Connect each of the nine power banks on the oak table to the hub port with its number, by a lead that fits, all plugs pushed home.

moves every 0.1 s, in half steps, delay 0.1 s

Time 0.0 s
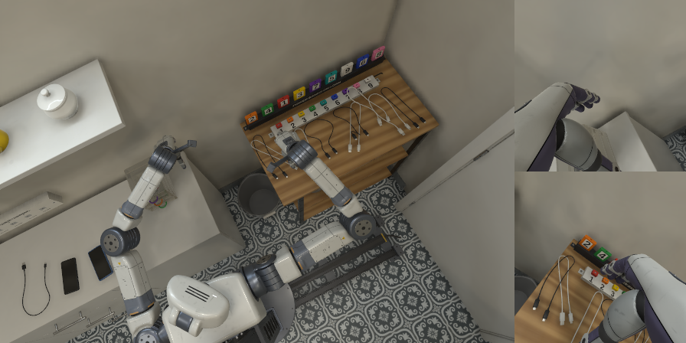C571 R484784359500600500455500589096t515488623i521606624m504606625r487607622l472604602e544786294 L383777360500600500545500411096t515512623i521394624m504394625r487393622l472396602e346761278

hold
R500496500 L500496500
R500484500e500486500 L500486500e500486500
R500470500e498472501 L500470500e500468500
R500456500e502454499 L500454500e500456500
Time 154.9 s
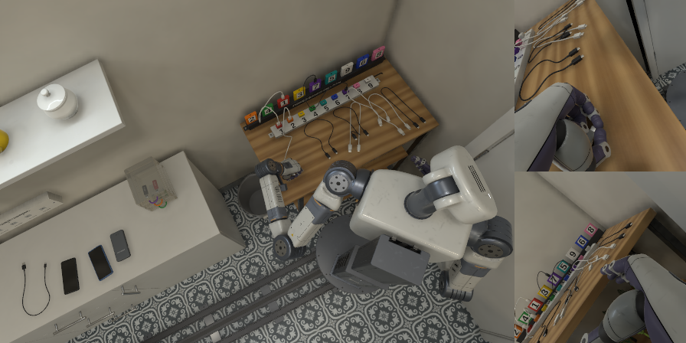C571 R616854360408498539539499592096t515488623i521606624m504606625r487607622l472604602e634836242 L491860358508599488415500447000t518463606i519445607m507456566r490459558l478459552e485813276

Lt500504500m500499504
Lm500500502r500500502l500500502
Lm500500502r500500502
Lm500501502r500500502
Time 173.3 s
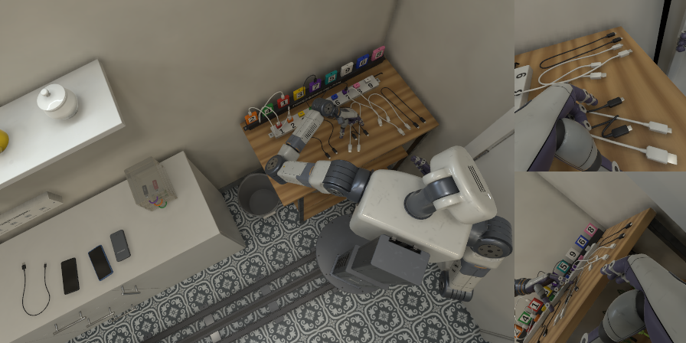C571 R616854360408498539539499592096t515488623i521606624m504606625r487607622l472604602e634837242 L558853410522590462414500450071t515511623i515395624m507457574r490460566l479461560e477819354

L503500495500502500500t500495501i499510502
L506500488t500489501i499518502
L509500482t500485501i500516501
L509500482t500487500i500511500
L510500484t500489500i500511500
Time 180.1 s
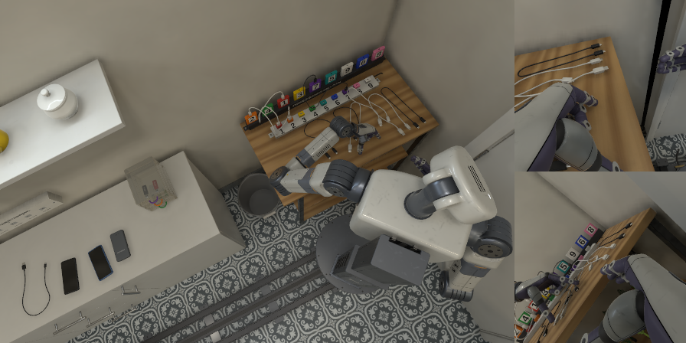C571 R616854360408498539539499592096t515488623i521606624m504606625r487607622l472604602e634837242 L576852391527590466422500438070t515511623i515396624m506456574r490460565l479460558e480826344

L496500501500504500500t500485501i500512501
L490502503500510500500t500485500
L487502506500516500500t500488498i500512496
L485502507500518500500t500493494i500510489
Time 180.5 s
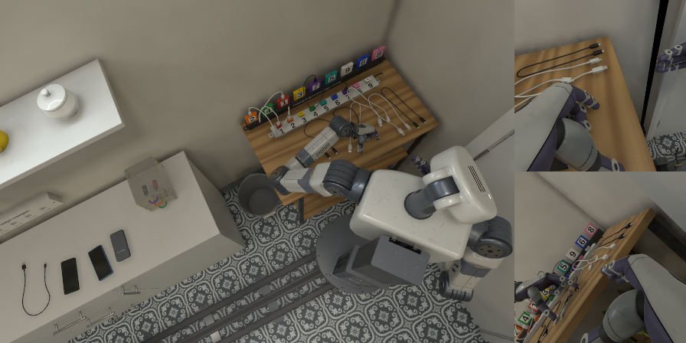C571 R616854360408498539539498592096t515488623i521606624m504606625r487607622l472604602e634837242 L575852392526590465420500440053t516499625i515407626m506456574r490460566l478461559e479825345

L485502507500518500500t500490487i501513483
L485502507500518500500t500490485i501511486
L485502504500516500500t500489487i501510492
L484502505500516500500t501488494i501510498
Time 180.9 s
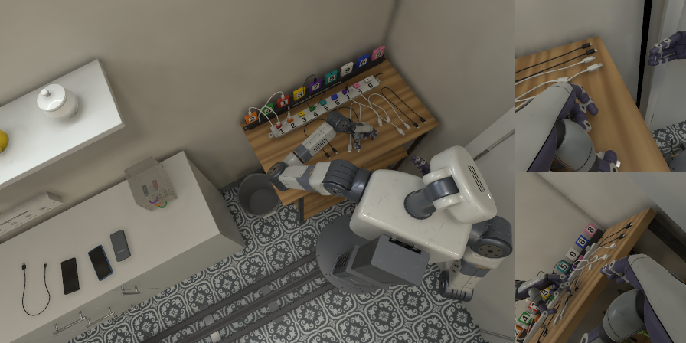C571 R616854360408498539539499592096t515488623i521606624m504606625r487607622l472604602e634837242 L572852393522590463414500449036t516489616i516421612m506456574r490460566l478461559e478822348

L485502507500518500500i501505500
L485502507500518500500t501495499i501505500
L487504506498518501500t500501500i500501500
L487502506500516500500t499502499i500503499m500500498r500500499l501499499
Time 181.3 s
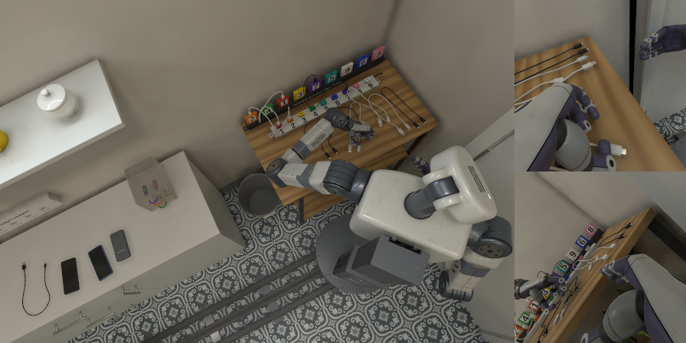C571 R616854360408498539539499592096t515488623i521606624m504606625r487607622l472604602e634837242 L569853394517590460408500461018t517476607i517431608m506456574r490460566l478461559e477821352

L484502505500518500500t500498500i500502500m499500500r499500500l501500500
L484500505500518500500m500500501
L485502507500518500500t501496500m500500501r500500501l500500501
L485502507500516500500t500499500i500502500
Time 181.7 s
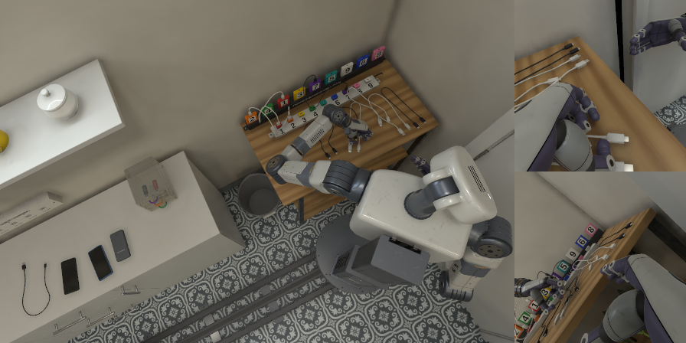C571 R616854360408498539539498592096t515488623i521606624m504606625r487607622l472604602e634837242 L565853395512590458404500472016t517475606i517433608m506456574r490460566l479461559e477819355

L485502504500516500500i500501500
L485502504500518500500t500499499i500502499
L485502504500518500500t500499500i500499500
L485502507500518500500t501498500
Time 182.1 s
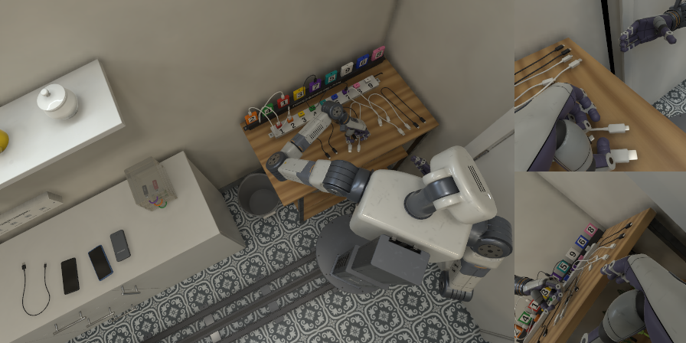C571 R616854360408498539539499592096t515488623i521606624m504606625r487607622l472604602e634837242 L562854396507590457401500484014t517474606i517434608m506456574r490460566l479461560e478818358

L485502507500516500500i500499500
L485502507498516501500
L485502504498518501500
L485502504500518500500
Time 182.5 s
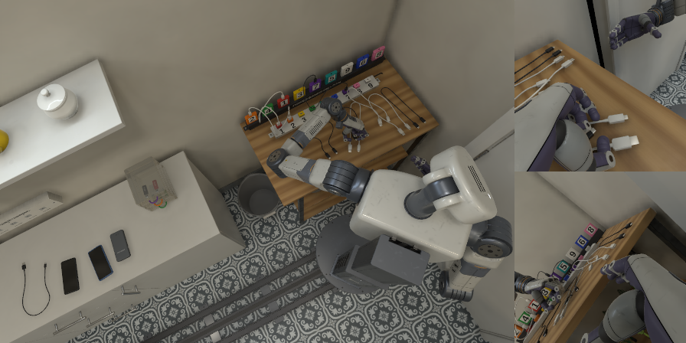C571 R616854360408498539539499592096t515488623i521606624m504606625r487607622l472604602e634837242 L559854397502590456400500495012t518472606i517434607m506456574r490460566l479461560e479817361

L485502504500516500500
L487502506500516500500
L491502505500512500500
hold
